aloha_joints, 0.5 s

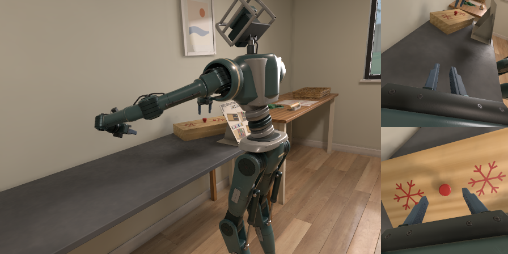R joints 93 33 -119 52 -79 61 42, 641 -346 964, 20 -8 -98, -40 -92 0, 77. L joints 59 62 -69 53 -33 81 78, 516 393 1007, 22 -86 -47, -97 -24 -1, 24. Torso joints 483. Base. Camera -597 1083 1336, 68 -69 -25, -72 -69 -8
[1.028, 1.090, -1.212, 0.923, -0.584, 1.411, 1.367, 0.21, 1.621, 0.577, -2.074, 0.906, -1.380, 1.064, 0.731, 0.70, 0.483, 0.000, 0.000, 0.000]

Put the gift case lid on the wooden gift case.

[1.027, 1.089, -1.212, 0.921, -0.584, 1.411, 1.365, 0.21, 1.844, 0.655, -2.106, 1.127, -1.373, 1.198, 0.828, 0.88, 0.483, 0.000, 0.000, 0.000]
